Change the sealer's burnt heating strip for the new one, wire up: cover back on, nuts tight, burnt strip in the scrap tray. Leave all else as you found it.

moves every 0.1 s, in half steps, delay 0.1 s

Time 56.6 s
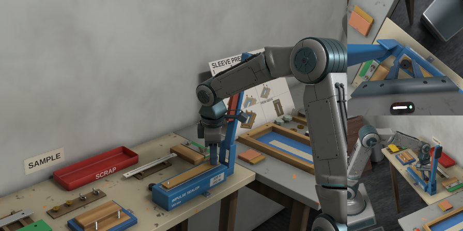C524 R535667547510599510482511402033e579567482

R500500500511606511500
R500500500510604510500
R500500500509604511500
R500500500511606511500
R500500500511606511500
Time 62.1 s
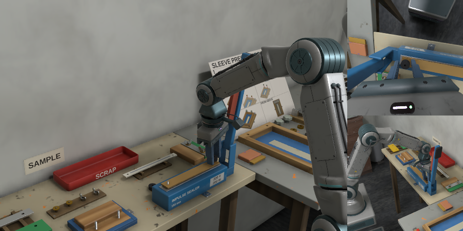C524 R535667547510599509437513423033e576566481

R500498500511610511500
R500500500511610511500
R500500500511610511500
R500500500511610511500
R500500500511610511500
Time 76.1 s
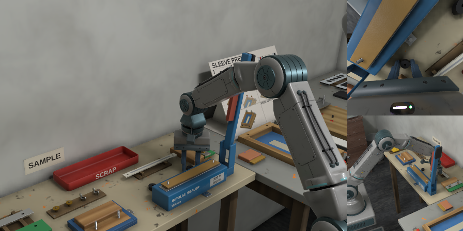C524 R519684558500600500400500501036e563580496

hold
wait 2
R500482500500504500500
R500464500500510500508
R500446500500520500500
R500438497500530500500
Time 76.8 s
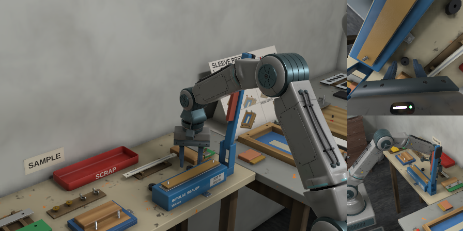C524 R519679558500600500400500507044e564579495

R499432484500534500500
R498436470500534500500
R494458449500534500500
R493480431500534500500
R491494424500532500500
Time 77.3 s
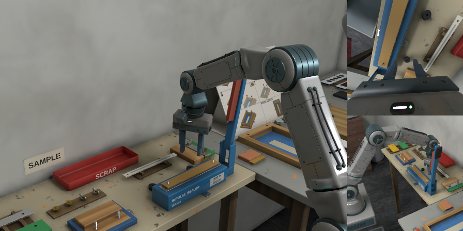C524 R518664550500600500407500537044e565572485

R493498422499532501500
R493500428499534501500
R493502436499534499500
R493506453499532499500
R497508472500530500500
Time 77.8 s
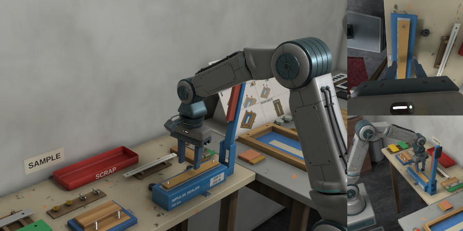C524 R515664531500600500423500564044e566565472

R499504487500520500500
hold
R500500500
hold
R500502500
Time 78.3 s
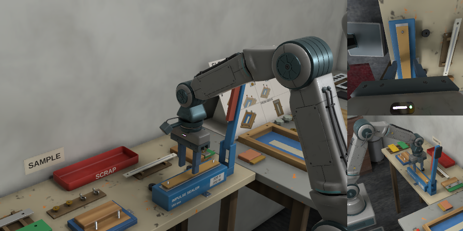C524 R515665529501600500431500573044e566564470

R500512500
R500524500500502500500
R500524500
R500520500
hold
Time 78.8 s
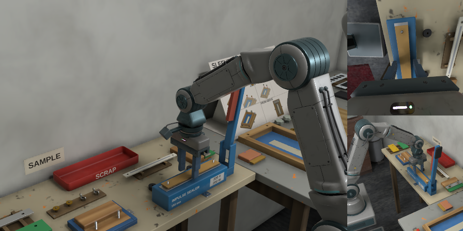C524 R515669529500600500432500573044e565565471

hold
hold
R500500500500500500460
R500500500500500500460
R500500500500500500465
hold
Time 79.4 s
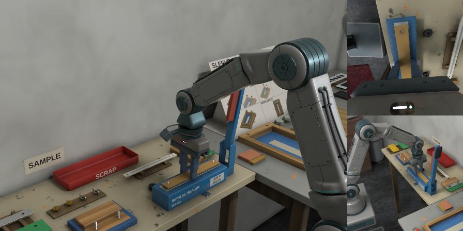C524 R515670529501600500432500573029e565565471

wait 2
R500492500
R500482500
R500476500
R500476500
R500484500
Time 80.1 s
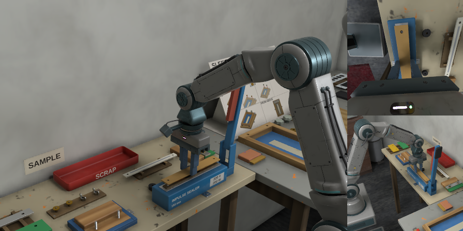C524 R515666529500600500432500573029e566565470

hold
hold
hold
R485496518
R466494537
R448494550
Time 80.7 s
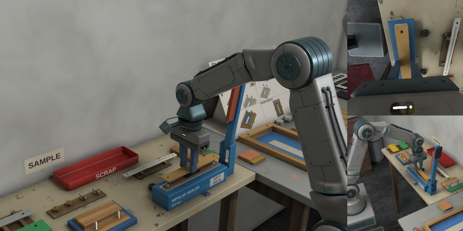C524 R514664530500600500432500573029e565565471

R435496557
R430508560
R432526554
R453554536
R477578517e476536535
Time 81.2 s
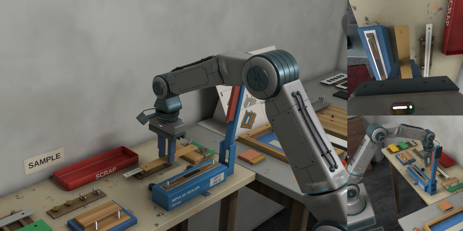C524 R497666545501600500432501573029e552576483

R493578507e487526527
R499564501e489520517
R500542500
R500524500
R503512500
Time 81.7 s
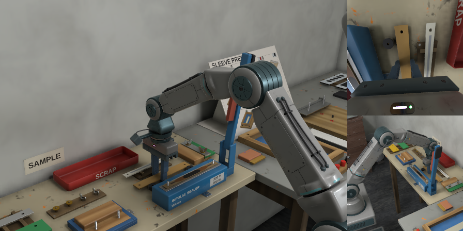C524 R494683547501600500432500573029e548584489

hold
R500502500
hold
R500502500500500500511
hold
hold
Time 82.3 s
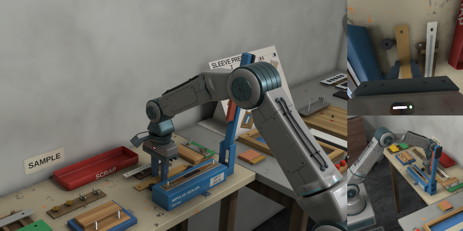C524 R494685547501600500432500573040e547584490

hold
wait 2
R501480499
R501456499500500500488
R504426496
R511414491
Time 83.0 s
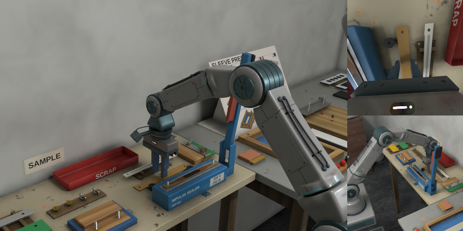C524 R495679547501600500432500573028e548583489

R535430470
R561460447
R575482436
R573496437
R559502449
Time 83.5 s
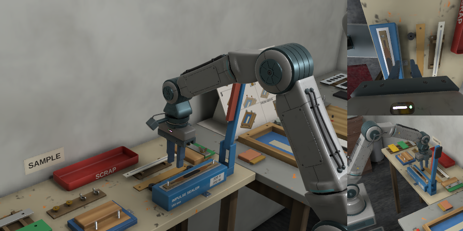C524 R508666535500600500432500573028e559570477

R541502464
R521500482
hold
hold
hold
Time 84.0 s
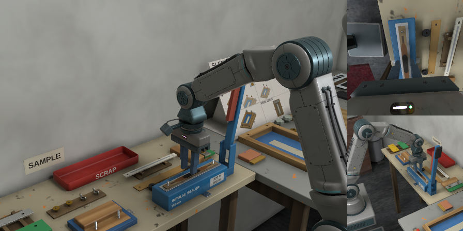C524 R515666529500600500432500573028e566564470

R499514499
R499526499500498500500
R499526501
R500518500
R500510500
